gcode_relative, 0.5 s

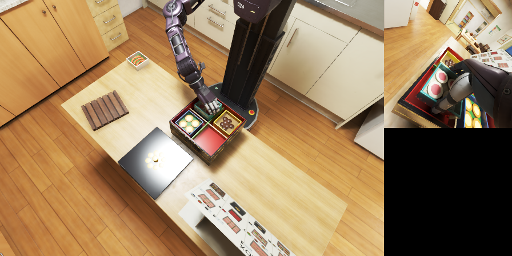R 493 117 118, -5 9 -99, 3 100 9, 81, tips 13 -11 103, 18 91 104, 3 89 105, -11 89 102, -24 84 88. Base. Camera 936 394 879, -35 -30 -89, -67 75 2

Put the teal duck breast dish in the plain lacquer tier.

G91 G1 X-0.9 Y-0.6 Z-13.8 A0.0 B0.0 C0.0 S73.8
